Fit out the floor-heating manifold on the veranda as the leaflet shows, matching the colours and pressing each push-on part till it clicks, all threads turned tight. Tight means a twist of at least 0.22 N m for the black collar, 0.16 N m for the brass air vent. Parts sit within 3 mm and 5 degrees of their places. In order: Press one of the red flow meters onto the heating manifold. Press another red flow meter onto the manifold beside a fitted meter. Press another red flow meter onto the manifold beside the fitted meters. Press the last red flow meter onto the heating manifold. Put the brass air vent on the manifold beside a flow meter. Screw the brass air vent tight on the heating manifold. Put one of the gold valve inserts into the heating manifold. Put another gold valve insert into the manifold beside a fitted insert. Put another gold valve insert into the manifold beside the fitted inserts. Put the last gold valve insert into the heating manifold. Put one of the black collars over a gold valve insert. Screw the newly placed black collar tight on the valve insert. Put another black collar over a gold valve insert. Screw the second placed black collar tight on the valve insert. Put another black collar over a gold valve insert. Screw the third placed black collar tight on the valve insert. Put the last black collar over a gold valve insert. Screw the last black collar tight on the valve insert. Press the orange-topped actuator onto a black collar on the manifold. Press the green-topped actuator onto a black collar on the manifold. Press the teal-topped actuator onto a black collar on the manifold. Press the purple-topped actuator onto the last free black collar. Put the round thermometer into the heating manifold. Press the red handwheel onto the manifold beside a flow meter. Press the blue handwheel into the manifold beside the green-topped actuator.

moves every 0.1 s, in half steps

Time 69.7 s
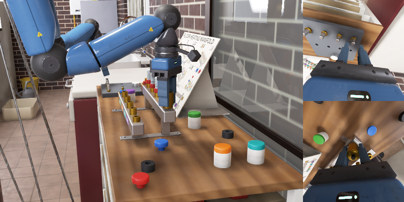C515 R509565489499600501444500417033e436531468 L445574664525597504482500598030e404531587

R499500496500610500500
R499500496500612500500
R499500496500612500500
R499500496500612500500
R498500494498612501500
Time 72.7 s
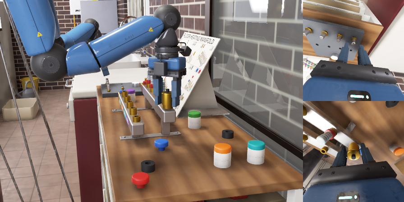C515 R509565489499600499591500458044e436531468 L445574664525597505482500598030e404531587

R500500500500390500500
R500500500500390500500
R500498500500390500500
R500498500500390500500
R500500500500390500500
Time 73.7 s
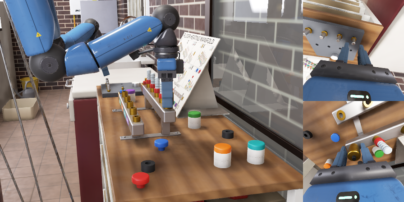C515 R509565489501600500491500600044e435531468 L445574664525597505482500598030e404531587

R500500500500390500500
R500500500500390500500
R500500500498390501500
R500500500498390501500
R500498500500390500500
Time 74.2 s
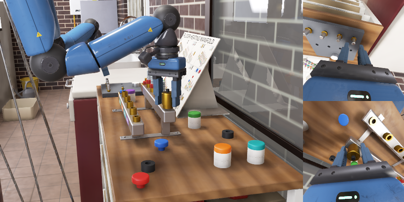C515 R509565489500600500410500543044e436531468 L445574664525597505482500598030e404531587

R500498500500390500500
R499500498500390500500
R499500498500390500500
R498500501500390500500
R500500500500390500500
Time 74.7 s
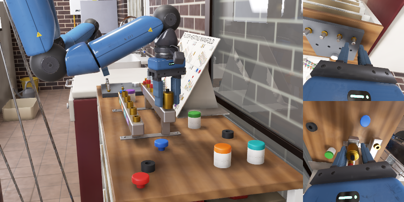C515 R509565489500600500418500443044e436531468 L445574664525597505482500598030e404531587

R500500500500390500500
R500498500500390500500
R500498500500390500500
R499500498500396500460
R499500498500434500460
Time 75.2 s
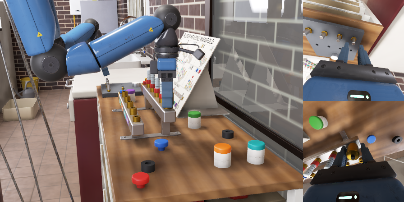C515 R509565489499600500501500400044e436531468 L445574664525597505482500598030e404531587

R500500500500476500460
R500500500500496500463
hold
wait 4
R499500498500548500500
R500500497500594500500
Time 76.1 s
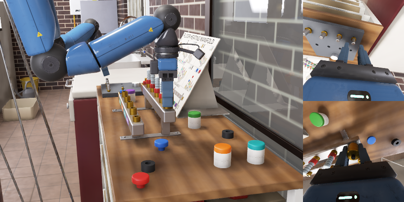C515 R509565489499600500493500400033e436531468 L445574664525597504482500598030e404531587

R500500497500610500500
R500500497500612500500
R499500496500612500500
R499500496500612500500
R499500496500612500500
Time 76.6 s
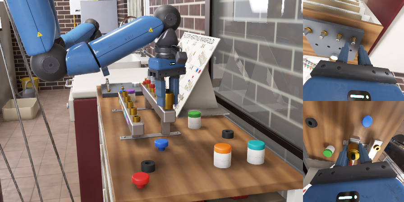C515 R510565489500600501411500455033e436531468 L445574665525597504482500598030e404531587

R499500496500608500500
R498500494500582500500
R498500494500554500500
R496500495500542500500
R496500495500540500500
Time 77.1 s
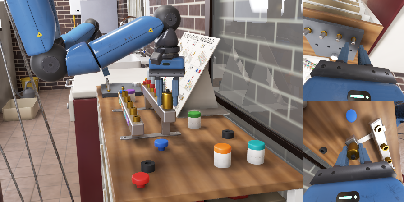C515 R510565489500600501402500521033e436531468 L445574665525597504482500598030e404531587

R496500495500538500500
R496500495500542500500
R495500494500568500500
R495500494500596500500
R495500494500610500500
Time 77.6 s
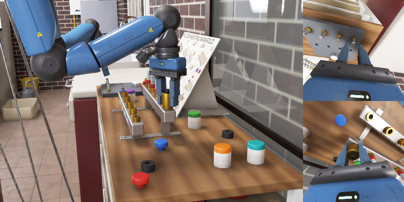C515 R510565489501600500429500570033e436531468 L445574664525597504482500598030e404531587

R494500495500612500500
R494500495500612500500
R494500495500612500500
R495500496500612500500
R493500498500608500500
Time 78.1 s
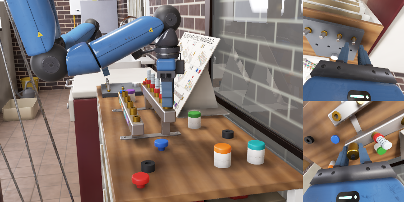C515 R510566489501600500525500597033e436531468 L445574664525597504482500598030e404531587

R493500498500582500500
R493500498500554500500
R493500498500540500500
R494500499500538500500
R494500499500538500500
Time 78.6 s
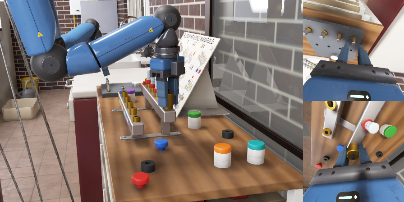C515 R510566489500600499571500570033e436531468 L445574664525597505482500598030e404531587

R494500499500538500500
R494500499500538500500
R494500499500538500500
R494500499500538500500
R494500499500538500500
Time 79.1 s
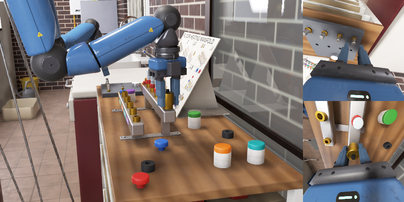C515 R510566489500600499591500542033e436531468 L445574664525597505482500598030e404531587

R494500499500538500500
R496500501500542500500
R496500501500568500500
R496500501500596500500
R496500501500608500500
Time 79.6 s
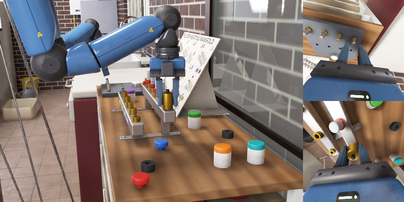C515 R510566488500600499599500486033e436531468 L445574664525597505482500598030e404531587

R497500500500612500500
R497500500500612500500
R497500500500604500511
R497500500500566500500
R499500498500520500500
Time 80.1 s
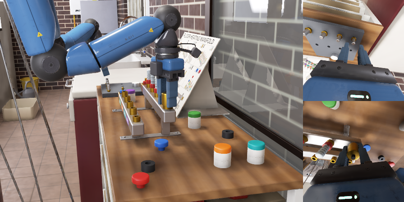C515 R509566489499600500550500413033e436531468 L445574664525597505482500598030e404531587

R499500498500462500500
R500500500500414500500
R500498500500392500500
R500498500500390500500
R500500500500390500500
